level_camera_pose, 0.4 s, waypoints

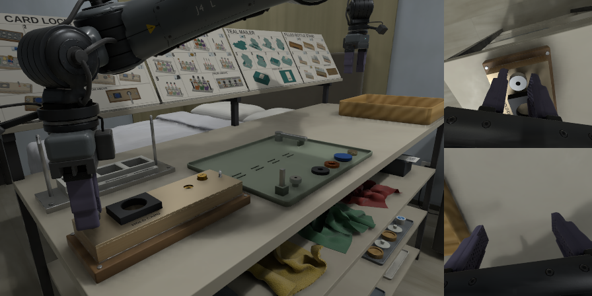R 494 49 1113, 0 100 0, -73 0 -69, 94. L -195 199 361, 0 100 0, -32 0 95, 31. Base. Camera 271, -1 29 96, 100 3 0
R623512528500600500427500431094 L451550340500600500468500595031 B500500500

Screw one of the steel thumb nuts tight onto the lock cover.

L451550340500600500468500595015
